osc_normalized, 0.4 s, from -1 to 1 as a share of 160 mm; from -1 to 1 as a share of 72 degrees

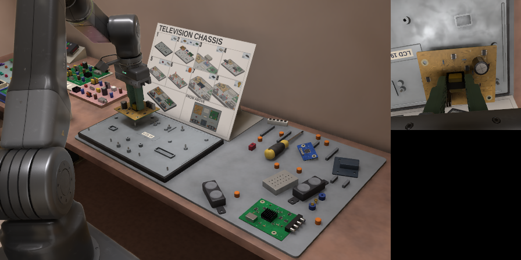R 543 321 781, 0 0 -100, 8 100 0, 24. Base. Camera -167 -620 1355, 61 61 -50, 68 -73 -7

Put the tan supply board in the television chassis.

[-0.003, 0.117, -0.053, -0.001, -0.001, 0.049, 0.65, 0.000, 0.000, 0.000]
